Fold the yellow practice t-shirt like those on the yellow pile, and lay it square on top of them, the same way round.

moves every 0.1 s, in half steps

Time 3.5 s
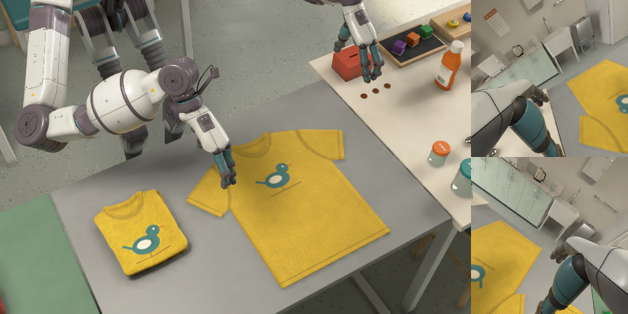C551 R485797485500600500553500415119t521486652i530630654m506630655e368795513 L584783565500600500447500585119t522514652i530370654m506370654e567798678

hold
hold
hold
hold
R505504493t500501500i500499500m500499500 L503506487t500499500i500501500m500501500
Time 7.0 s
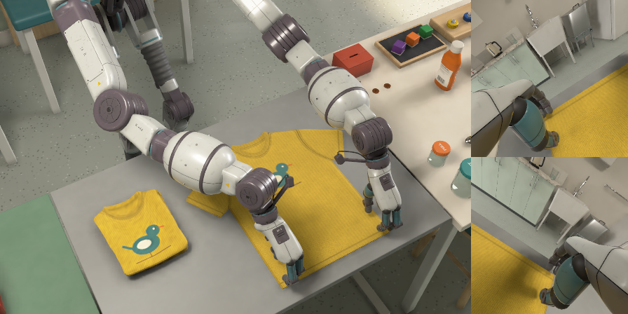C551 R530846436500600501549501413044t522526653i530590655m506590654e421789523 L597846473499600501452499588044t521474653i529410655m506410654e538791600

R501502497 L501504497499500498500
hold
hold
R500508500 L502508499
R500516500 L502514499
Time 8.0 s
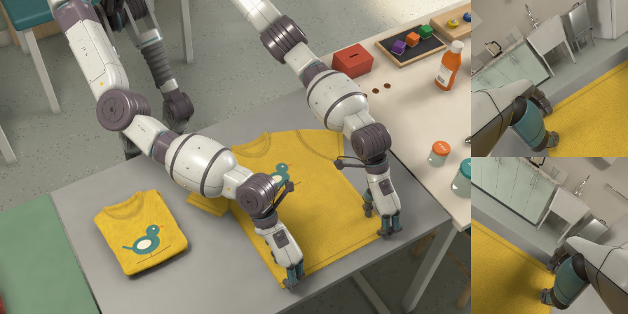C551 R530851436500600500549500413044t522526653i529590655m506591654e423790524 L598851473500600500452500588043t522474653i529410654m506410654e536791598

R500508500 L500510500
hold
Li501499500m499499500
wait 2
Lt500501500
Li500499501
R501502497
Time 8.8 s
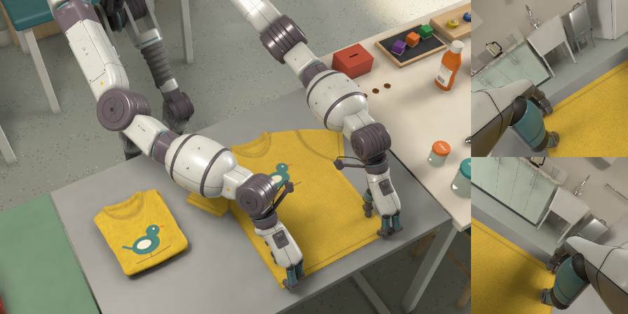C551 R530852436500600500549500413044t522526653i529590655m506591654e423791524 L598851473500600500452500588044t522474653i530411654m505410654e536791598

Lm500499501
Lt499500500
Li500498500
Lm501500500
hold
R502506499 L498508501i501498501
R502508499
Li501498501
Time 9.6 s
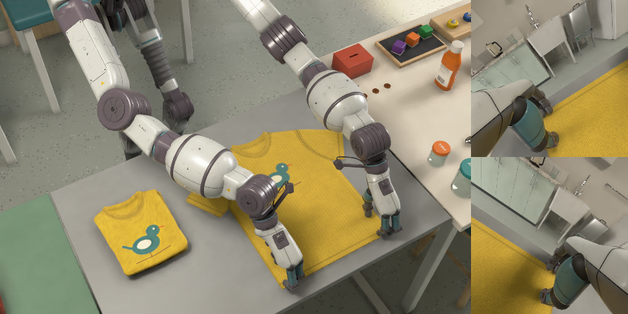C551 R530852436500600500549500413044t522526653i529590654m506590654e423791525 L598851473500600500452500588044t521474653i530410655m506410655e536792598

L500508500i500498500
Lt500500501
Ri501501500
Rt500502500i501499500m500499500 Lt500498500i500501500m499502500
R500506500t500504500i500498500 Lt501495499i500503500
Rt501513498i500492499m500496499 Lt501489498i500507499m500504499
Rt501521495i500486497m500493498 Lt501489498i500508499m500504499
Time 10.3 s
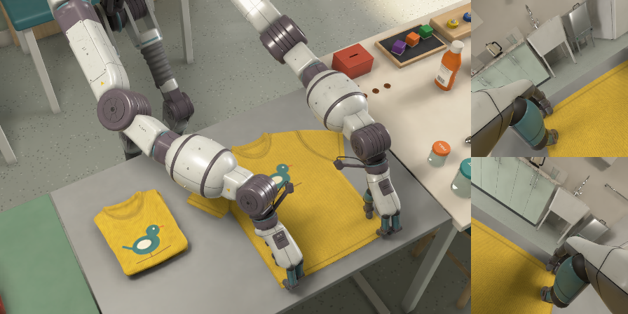C551 R530853436500600500549500413032t522534652i530585654m506588654e423791525 L598851473500600500452500588033t522467653i530414654m506413654e536791598

R499506498t502524493i500484496m500491498 Lt501490498i500507499m500504499
Rt501516496m500493499 Lt500492498i500506499m500504499
Rt500503500i500496500 Lt500497500i500503500m500503500
Rt499494503i500502502m500500501 Lt499501500i500501500
Rt499492503i500503502 Lt500502501
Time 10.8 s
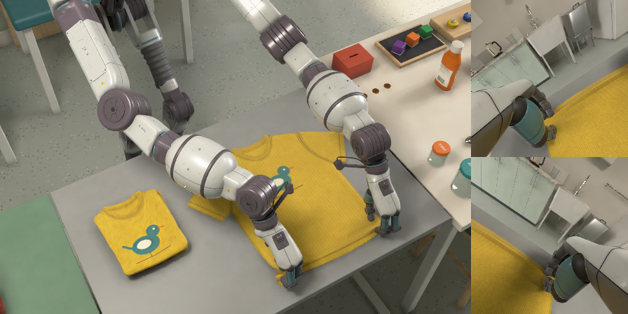C551 R530853436500600500549500413009t523548649i530574652m506580652e423791525 L598851473500600500452500588021t522460651i530420653m506418654e536791598

Rt499490503i500506502m500502502 Lt500502501
Rt499487503i500509502m500504502 Lt500503501i500499500
Rt499488503i500509502 Li500499501
Rt499489502i500508502m500504501 Lm500500501
Rt499492501i500506501 Lt500502501i500499501
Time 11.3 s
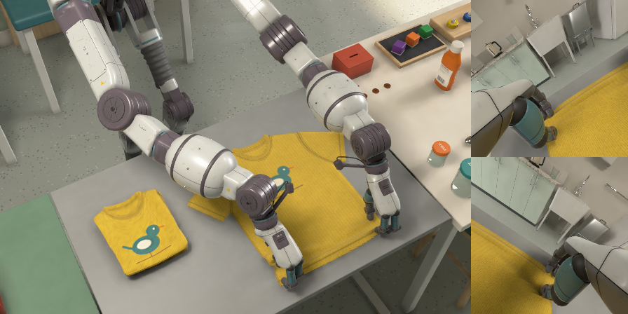C551 R530853436500600500549500413029t521533653i530583654m506583654e423791525 L598851473500600500452500588024t522463652i530420654m506418654e536791598

Rt500493501i500505501m499503501
Rt500495501
Rt500501500i500501500m500501500
Rt501508499i500496499m500498499 Lt500502500
Rt501515497i500491498m500496499
Rt502520495i500487497m500494498 Li500498500
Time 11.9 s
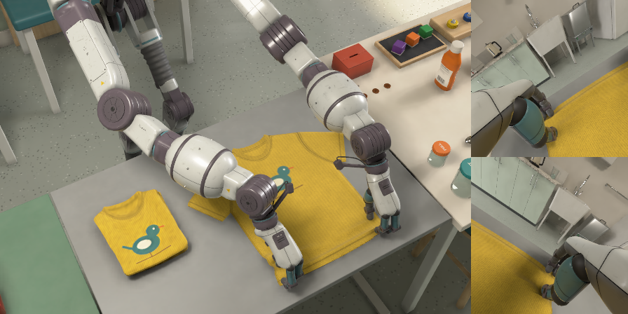C551 R530853436500600500549500413023t522538652i530580654m506583654e423791525 L598851473500600500452500588026t522465653i530420654m506418654e536791598

Rt502525491i500484495m501491497 Lt500499500i500499500m500501500
Rt502517494 Lt500492498i500504499m500503499
Rt500506499i500495499m500496500 Lt501484496i500509498m500505498
Rt500500501i500498500m500500501 Lt501481495i500511497m500506498
Rt500500501i499497500m500500502 Lt502478492i499514495m500507497
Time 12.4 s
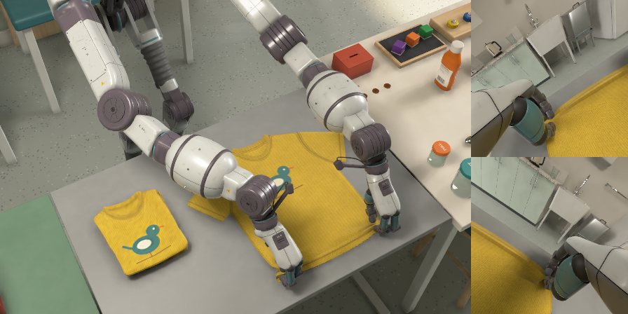C551 R530853436500600500549500413000t523553649i530571652m506574652e423791525 L598851473500600500452500588006t522451650i530428652m506423653e536791598

Rt500498501i500498500 Lt502485495i499510497m500506499
Rt500499501 Lt502486495i500511497m500505499
Rt500498501i500499500 Lm501504500
Rt500504499i500496499m500498499 Lt502484493i500514495m501505499
Rt501508497i500494498m500496499 Lt502487495i499512496
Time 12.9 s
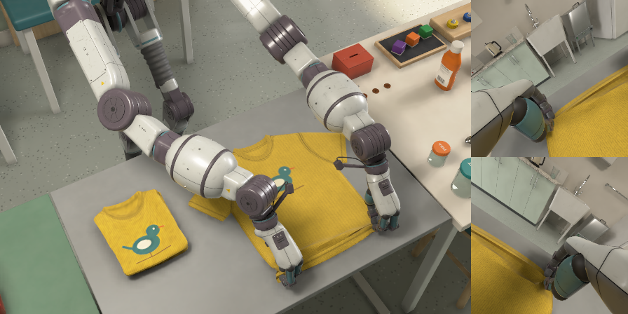C551 R530853436500600500549500413000t522551650i530570652m506573653e423791525 L598851473500600500452500588000t522442647i530432652m506431651e536791598

Rt502516494i499489496m500494498 Lt502488495i499512496m500504499
Rt502520492i499486495m500493498 Lt502489496
Rt502521491i499485494 Lt503486494i500514494m500504499
Rt503521491i500484494m500495499 Lt504484494i500515494m500504499
Rt503521491i500483494 Lt504484493i500516494m500505499
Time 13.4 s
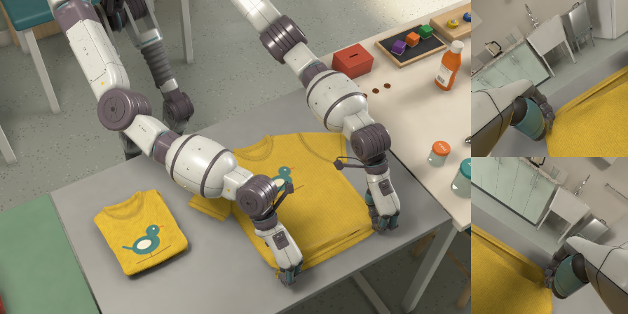C551 R530853436500600500549500413000t522553650i530569653m506567652e423791525 L598851473500600500452500588000t521442648i530431653m506433652e536791598

Rt503522490m500495498 Lt504484493
Ri499482493m500495498 Lt504483492i498517493m500505498
Rt503519491m500494497 Li498517493m500505498
Lt504482492i499518493
Ri500483493m501494498
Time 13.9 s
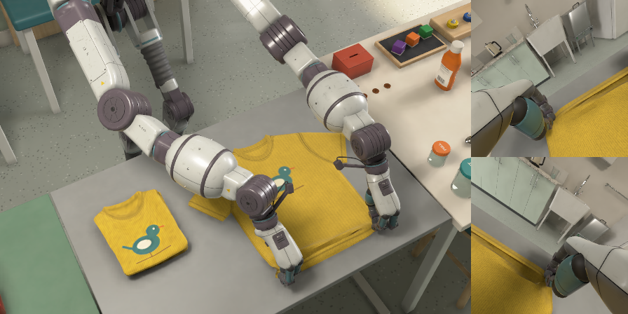C551 R530853436500600500549500413000t521557649i529568653m505567652e423791525 L598851473500600500452500588000t521442648i531432654m506435651e536791598

hold
Rt504520491 Lt504481492i497518492m500504498
Rm500494497
Lm501504498
Li500520492
Ri499482492m501493497 Lm501505498
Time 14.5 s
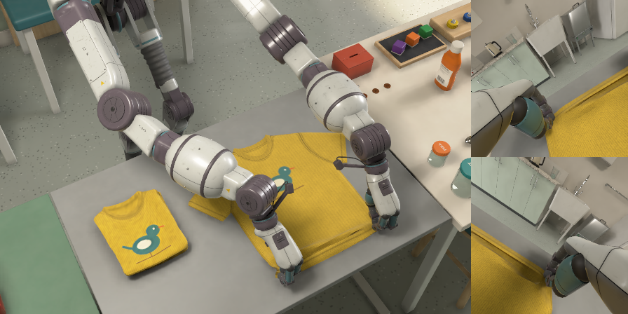C551 R530853436500600500549500413000t521557649i530567653m505567652e423791525 L598851473500600500452500588000t520442649i529432654m506436651e536791598

R502500499498500501500 L500500500500500500500t505480490
R502494499497500499500 L500494500497500499500i500520491
R499482498496502497500t504521491 L500484500496500497500
R499472498494502496500 L502472499494500496500
R502460499491500496500 L500460500491500496500t504480491m500505498
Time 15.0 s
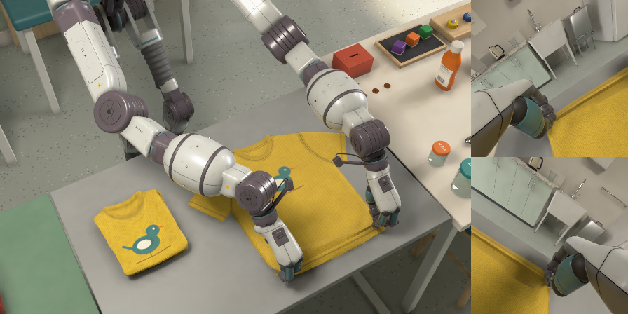C551 R531849436502600496548496412000t521557650i529568654m506567653e421792524 L598847473502600497452504588000t521441649i532433654m506436652e537794601

R502458499491500496500t504521490i500481492 L501458502491500496500
R502454499493500495500e478494487 L500458500491500496500
R502456499493500495500 L501456497491500496500i497520491
R501460497492500497500m501492497 L500462500494500496500t504480490m501506497e516502519
R500470500494500496500t504522490 L498470501495500498500
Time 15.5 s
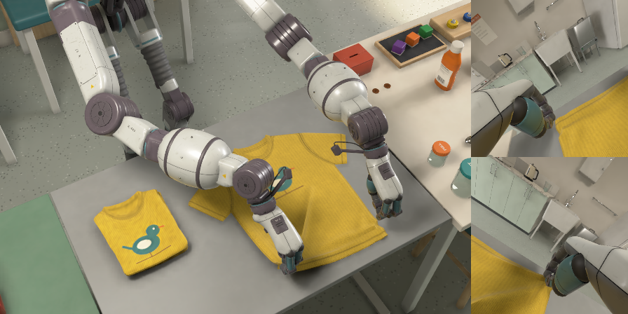C551 R531838435506599489548487413000t521557650i530567654m506566653e415791521 L598836473506599490452512587000t520441649i529432654m506437652e541796606

R502480499 L500482500495500498500i499521491
Ri499481492m500492496 Lt504484492i500518492m500504498
Lt503491496i501513495m499501500
R500502500 Lt501499499i501508498m499499501
Ri498481491 L500500500t500506501i499502500m499496502
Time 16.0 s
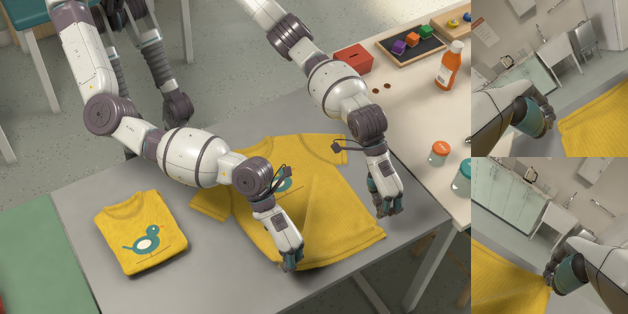C551 R531836435507599488547486413000t521557650i532567654m506566653e414791521 L598834472507599488452514587000t521443650i532432655m505436653e542797608

Rt504522489 Lt500509502i499500500m499495502
Lt500507501
Ri495482492 Lt500503500m500499500
Lt502488496i499508497m501505498
Lt503476491i499516493m501509496
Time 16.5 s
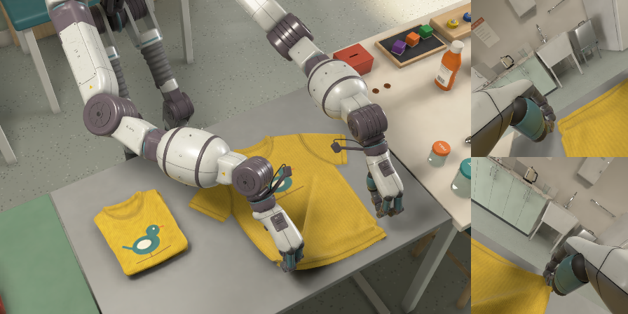C551 R531836435507599488547486413000t521558650i531567654m506565653e414791521 L598834472507599488452514587000t521446650i531434654m505434653e542797608

Ri497480491 Lt500508503i500500501m500501501
Rt504522490 Lt500508503m500500502
Lt500506502
Lt500501501i500501500
Rm501491496 Li500501500
Lt500499501
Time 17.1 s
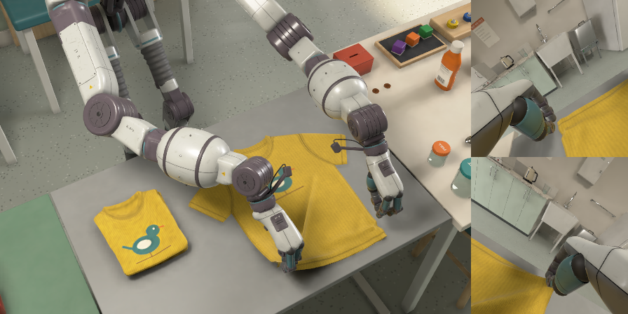C551 R531836435507599488547486413000t519556650i525568654m505566654e414791521 L598834472507599488452514587000t520452653i531434655m505435655e542797608

Lt501498501
Lt502490496i499509496m501504497
Ri504479491 Lt503481492i499514494m501507496
Lt502487494i499510496m501503498
Rt506524489 L499502498503500501500t501496498i499502499m500498500
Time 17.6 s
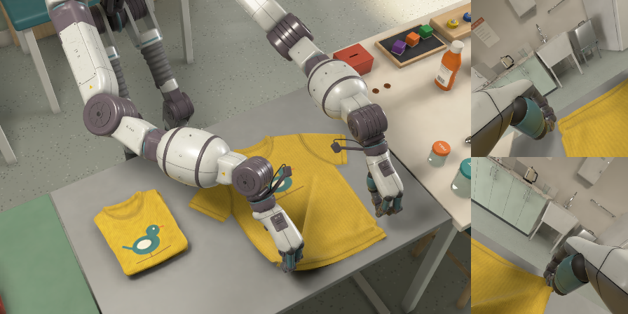C551 R531836435507599488547486413000t520558650i531567654m505565653e414791521 L598834472507599488452514587000t521448652i531437654m506438653e542797608

L497502499t500507501i500493501m500491502
Ri496479491m501496498 L497504499t500505501i500494500m500494501
L496506500503500501500t500508501i500492501m500493501
L496506500t500504500i500496500m500498500
L495506498504500503500t500505500i500495500m500495500
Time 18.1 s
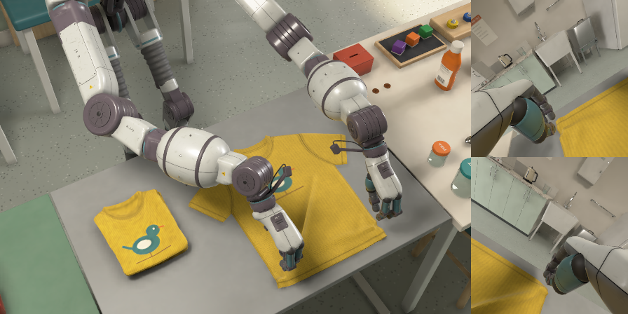C551 R531836435507599488547486413000t521559650i530568655m506561652e414791521 L597835472506599490452512587007t520456652i531428655m506429654e541796607

Rt504522489m500495497 L496510500504500503500t501502501i500498500m500498500
L495510498504500503500t501505501i500496500m500495500
Rt504517492i499481492m500497499 L495512498t501501501i499499500m500498501
Rt503510495i500486494m500499500 L495512498503500501500t500504500i499496500m500495500
Rt501503498i500491497m499502501 L496510500503500501500t500506500i499493500m500493500
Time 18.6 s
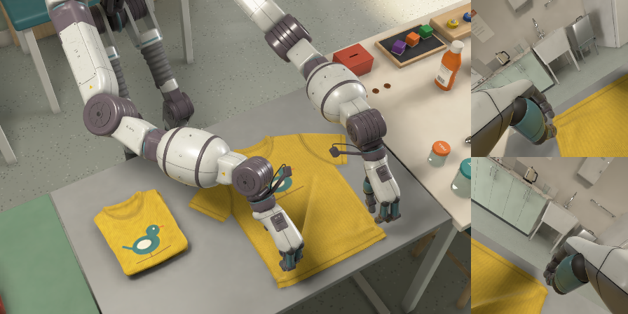C551 R531836435507599488547486413000t521559650i530568655m506561652e414791521 L596838472504600492452508587016t521460653i530424655m506424655e540796605

Rt500496500i500496499m499505502 Lt500510500i500490500m500490500
Rt500493501i500499500m499506502 L499500498m500492500
Rm499506503
Rt500496501m500502501
hold
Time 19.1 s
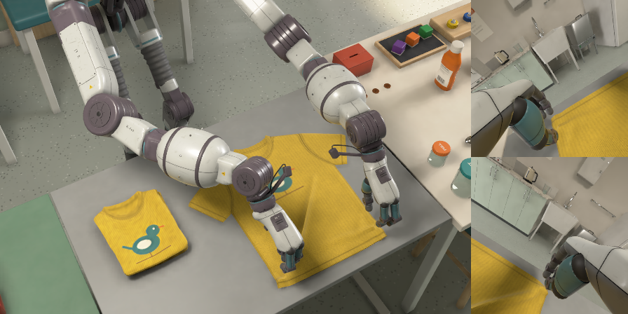C551 R531836435507599488547486413000t520551651i531567655m504567655e414791521 L596839472504600493452508587036t521470653i530414655m506414654e540796604

Rt500496501i500502500m501502500
R499500503t501493501i500505500m500505500 Lt500502500i500498500m500498500
R499500503503500501500t501489501i499509500m500508500 L498500501t500504500i500497500m500497500
R497500504t501494501i499505500m500504500 Lt500502500i500498500m500499500
R498500505503500501500t500495501i499505500m501504500 L498502501503500501500t500504500i500496500m500496500
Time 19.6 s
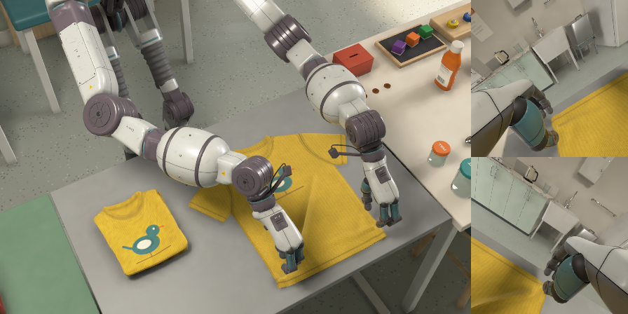C551 R531836436506599489548488413012t521541652i530574655m505574655e414791521 L595839472504600493452508587041t521472653i530411655m506411654e540796605

R498504505t500497501i500503500m501503500 L498502501t500502500i500498500m500498500
R498502505504500503500t500494501i500506500m500506500 L496502500t500505500i500495500m500495500
R498504505t501498501i500502500m500503500 L496504502t501502500i500499500m500499500
R499504507504500503500t501496500i500504500m500504500 L496506502503500501500t501504500i500496500m500496500
R497506508t500499500i500501500m500502500 L498506501t500502500i500499500m500499500
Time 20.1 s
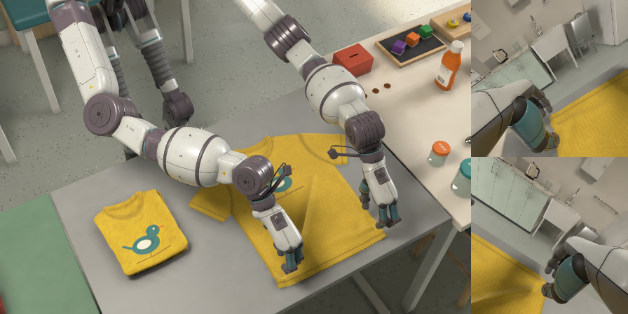C551 R530837437504600492548491413023t521536653i530580655m506580655e414792521 L594840472503600495452506587051t522477653i530406655m506406654e539796604

R498506505503500501500t500495500i500505500m500505500 L498506501t500505500i500496500m500496500
R496508504504500503500t500499500i500501500m500501500 L496506502501500502500t500502500i500499500m500499500
R498508505t500496500i500504500m500504500 L496506502t500504500i500496500m500496500
R498508505503500501500t500498500i500501500m500501500 L498508501t500501500i500498500m500498500
R498512505503500501500t500495500i500505500m500504500 L498510501503500501500t500505500i500495500m500495500
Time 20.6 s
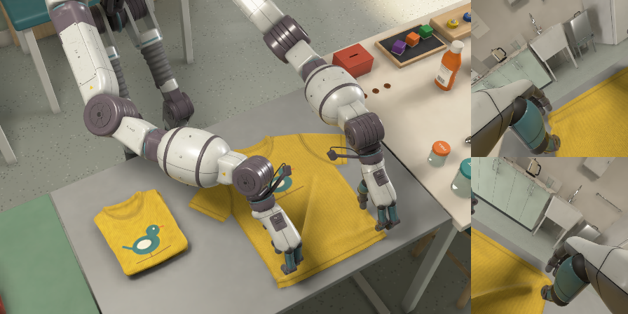C551 R529839439503600494548494412032t521532653i530584655m505584655e414792521 L594842473502600496452505587059t521481653i530402655m506402655e539796604

R499510503503500501500t500498500i500501500m500501500 L498510501t500507500i500493500m500493500
R500512504503500501500t500496500i500504500m500504500 L496508502t500508500i500492500m500492500
R500512504t500499500i500501500m500501500 L497510504
R500512504501500502500t500496500i500504500m500504500 L498510501
R499514503501500502500t500498500i500501500m500501500 L498510501503500501500
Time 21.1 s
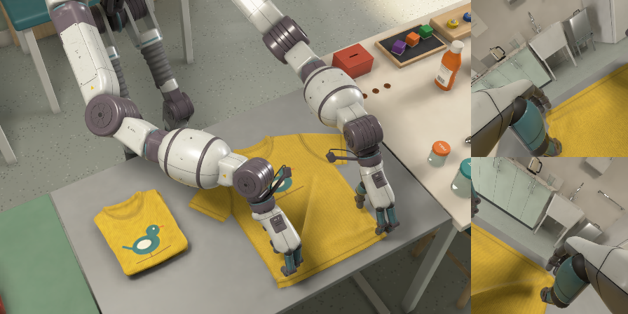C551 R529842440502600496548495412041t521528653i530589655m505588655e415793522 L593844473502600497452503588075t521489653i530394655m506394655e538797604

R499516503503500501500t500495500i500504500m500504500 L498512501
R499518503503500501500t501499500i499501500m500501500 L498512501
R499518503t501496500i499504500m500504500 L498514501
R499522503501500502500t500493500i500507500m500507500 L496514502
R498522501t500490500i500510500m500510500 L498514501
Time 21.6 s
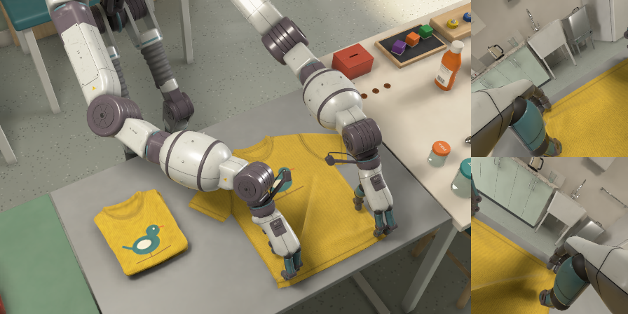C551 R529847441501600498548497412054t521521653i530595655m505595655e416794523 L593848474501600498452502588075t521490653i530394655m506394655e538797604

R498522501t500489500i500511500m500511500 L498514501
R498520501t500490500i500509500m500509500 L498514501
R500518500t500494500 L498512501
R500514500 L500510500
R500512500502500499500 L500508500
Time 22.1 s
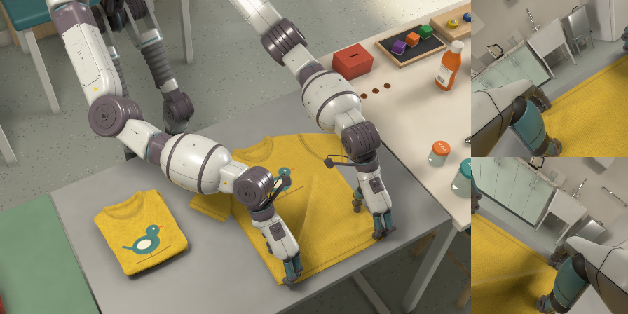C551 R529852441501600498548497412075t521510653i530606655m505606655e416796524 L592851474501600498452502588075t521490653i530394655m506394655e537798604

R500510500 L498506501
R500508500m501501500 L498504501
hold
Lt501501500
L502504499
Lt501502500
Rt500502500i500498500m500498500 L500504500t500499500
Rt501507500i500497500 Lt500493500i500503500m500502500
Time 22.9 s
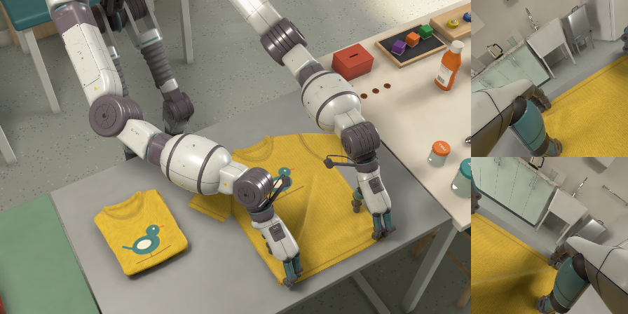C551 R529852441501600498548498412075t521510653i530606655m506606654e416796524 L592851474501600498452502588076t521490653i530394655m506394655e537798604

Rt501518499i500490499m500494499 L499504503t501483499i500510499m500505499
R501506502t502530496i500482498m500490498 L499504503500500500500t502472497i500517499m500510499
Rt502532494i500479497m500486498 Lt502468494i500521497m500513498
R498504501t501520496m500487499 Lt501479496m500512499
R498502501t500507499i500494499m500492500 L500502500500500500500t500492498i500507499
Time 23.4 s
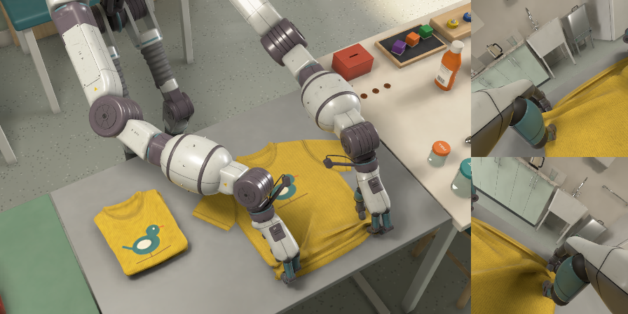C551 R529853441501600498548498412022t523544649i530582652m506591652e416797524 L592851474501600498452502588024t523456649i530417652m506408653e537799604

Rt499491502i500505501m500501501 L499500503t499509503i500496502m500500501
Rt498478504i500514502m500508502 Lt499522504i500487502m500493501
Rt498475504i500515502m500509502 Lt499525504i500485502m500492502
R500502500t499481502m500508501 L500502500t499521502i500488501m500494501
Rt500493501i500500501m500500501 Lt499509501i500500501m500502500
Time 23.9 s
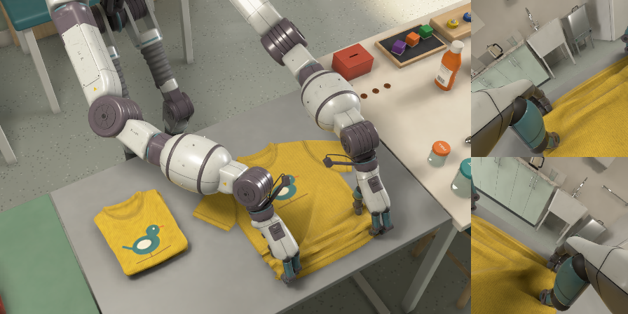C551 R529852441501600498548498412055t521522653i530597654m506597654e416797524 L592851475501600498452502588056t522479653i530403655m506403655e537799605

Rt500495500i500500501m500501501 Lt500506500i500501500m500501500
R498504501t500502501 L499504503t500498500i500503500m500503500
Rt501508500i500498500m500499500 Lt500493500i500502499m500501500
Rt501517498i500492498m500496499 L499504503t501484498i500508498m500503499
R498506501t502526495i500485497m500492498 L501504502t502474495i500514497m500506498
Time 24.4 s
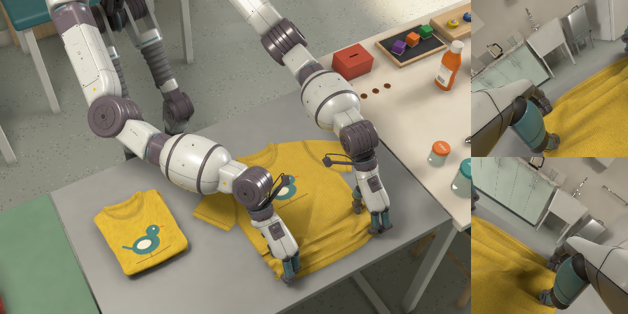C551 R528852442501600498548498412047t522527653i530593655m506596654e416797524 L591851475501600499452502588048t521475653i530407654m506406654e537800605

Rt503531491i500481495m500489497 L501504502t503468491i500519496m500510497
Rt502521494i500486497m500491498 L499502503t502478494i500515497m500510498
R501502502t500508498i500493499m500493500 Lt501489498m500508500
R499500503t499496503i500500502m500497501 L499500503t499501502i500502501
Rt499494503i500502501m500499501 L499500503t499503502i500501501m500502501
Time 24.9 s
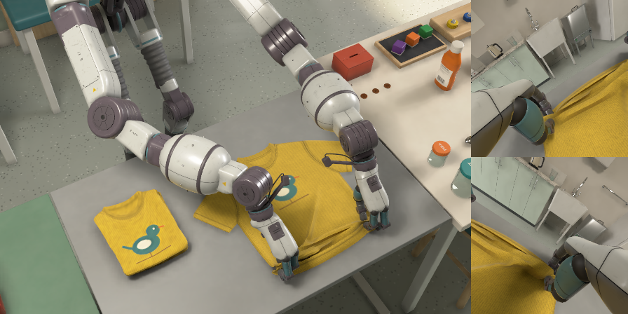C551 R528853442501600498548498412008t523552648i530577652m506584652e415797524 L591851476501600498452502588006t524448647i530424651m506418652e538801606

Rt499489503i500504501m500501501 L499502503t498510503i500497501m500499501
R500502500t499484504i500507502m500502502 Lt498518505i500492503m500496502
Rt499483503i500508502 Lt498519505i500490503m500495502
Rt499490502i500503501m500500501 Lt499512503i500494502m500498501
R500504500t499494501m500500501 L499504503t500507501
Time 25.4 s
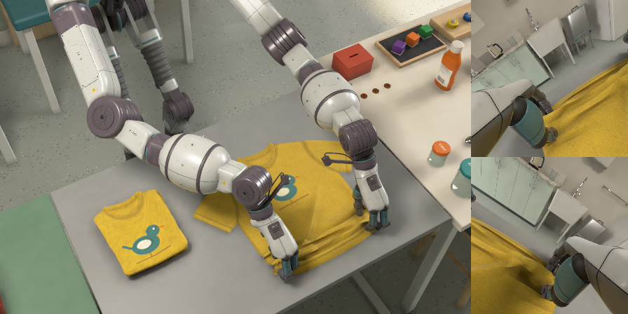C551 R528852442501600498548498412032t522533653i530585654m506584654e415798524 L591851476501600498452502588032t521467653i530415655m506415654e538801607

R500504500t500500501i500498501m500498501 Lt500502500i500501500m500503500
R498504501t500507499i500498500m500499500 L499504503i500502500
Rt501518496i500491498m500495498 Lt500498500i500504500
R498506501t503529491i500483495m500491497 L498504501t500497499i500503499
R501504502t503527490i500483494m500490497 L498504501t501484496i500511497m500505498
